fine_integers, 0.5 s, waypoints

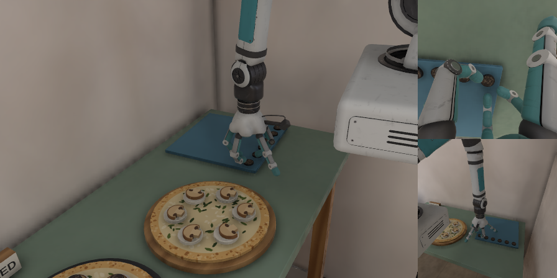R 429 -146 30, 0 0 -100, 76 64 0, 35, tips 0 -26 133, 112 -36 130, 15 21 132, -15 21 132, -113 -37 129. Base. Camera 107 694 574, 41 -78 -47, -89 -44 -5
42857,-14597,2951,-13228,-28454,37,3527,0,-2587,13253,11156,-3609,13043,1516,2067,13227,-1488,2058,13247,-11307,-3694,12890,0,0,0

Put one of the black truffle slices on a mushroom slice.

42843,-14605,835,-13243,-28488,-31,3542,0,-2556,13254,11377,-3692,12814,1458,2007,13228,-1448,2014,13246,-11296,-3685,12896,2,-1,0
